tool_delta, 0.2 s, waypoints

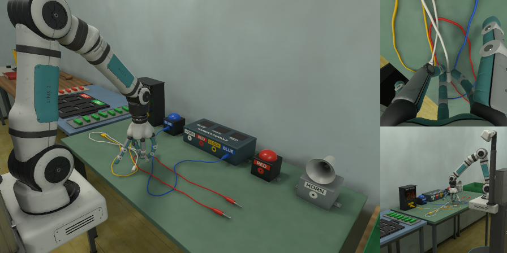R -184 524 883, 0 100 0, 81 0 -59, 10, tips 0 -6 146, 102 -33 138, 15 19 147, -7 6 147, -102 -33 138. Base. Camera 582, 1 41 91, 100 -2 0

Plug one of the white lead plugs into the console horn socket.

R500500500500500500490t500503499i500500499m497497499r503498499l496499497 B500500500
